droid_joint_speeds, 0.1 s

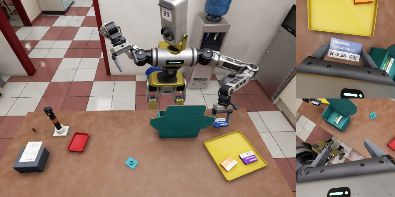R joints 64 133 -19 129 -26 81 -24, 217 -293 371, 41 40 -82, 70 -71 0, 110. L joints 71 69 -76 126 -118 76 68, 436 263 88, 43 -2 -90, 15 -99 9, 92. Torso joints 378. Base. Camera 1037 -242 947, -69 6 -72, 6 100 2

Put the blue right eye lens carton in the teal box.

[0.01, 0.00, 0.00, 0.00, 0.00, 0.00, 0.00, 0.00, 0.21, -0.37, 0.16, 0.40, 0.19, 0.51, 0.47, 0.24, 0.000, 0.000, 0.000, 0.00]
